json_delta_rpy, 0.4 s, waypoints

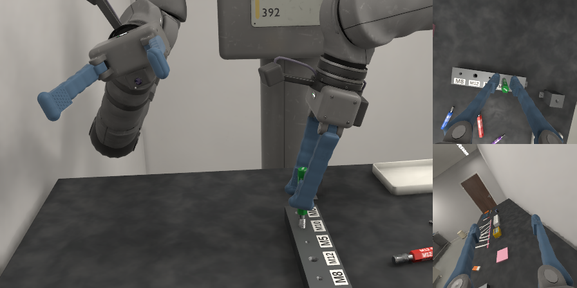R 637 -241 271, 100 0 -7, -2 -94 -34, 124. L 517 -13 79, 3 -28 -96, -100 -10 -1, 25. Camera 1231 -57 421, -93 -9 -35, -8 100 -4

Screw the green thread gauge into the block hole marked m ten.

{"right": {"rotation": {"roll": 0.0, "pitch": 0.0, "yaw": -0.1}}, "left": {"position": {"x": 2.5, "y": 1.7, "z": 0.4}, "rotation": {"roll": -3.1, "pitch": -0.1, "yaw": 60.7}}}
